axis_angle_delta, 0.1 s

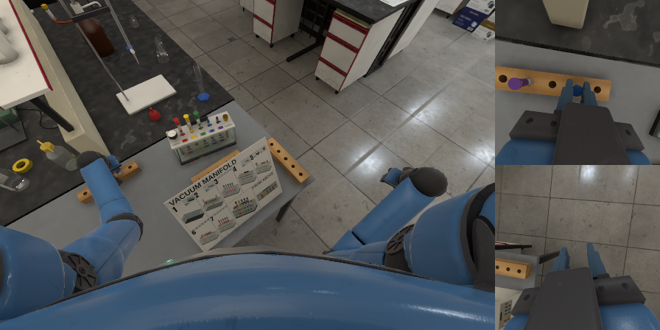R 357 -529 225, 37 -30 -88, -63 -77 0, 36. L 558 562 78, 36 23 -90, 55 -84 0, 20. Base. Camera 96 -4 885, 48 -3 -88, -6 -100 0

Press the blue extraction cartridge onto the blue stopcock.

right position: 0.0 0.0 0.0
left position: -0.1 -0.1 0.3; gripper: 0.0
base: 0.0 0.0 0.0
